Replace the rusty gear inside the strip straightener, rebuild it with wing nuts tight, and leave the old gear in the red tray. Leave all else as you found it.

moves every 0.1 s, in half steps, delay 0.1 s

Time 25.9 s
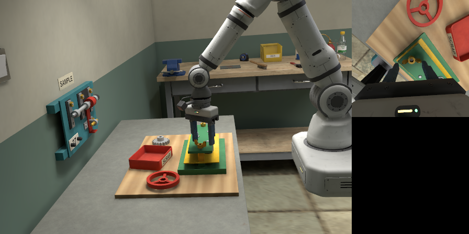C517 R514619552500600500426500567062e578493548

R497506495
hold
hold
R500498500500500500477
hold
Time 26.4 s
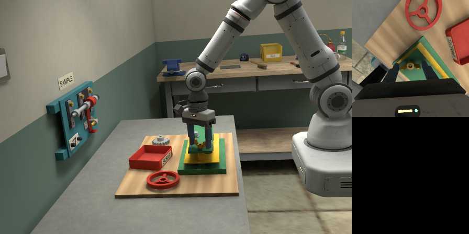C517 R512621550500600500426500567062e576494547

hold
hold
hold
R500496500
R500492500
hold
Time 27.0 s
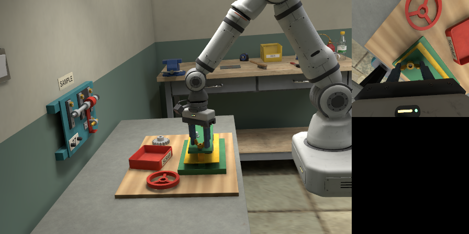C517 R512620550500600500426500567050e576494547

hold
hold
hold
hold
R501476498500502500500
R501456493500506500500
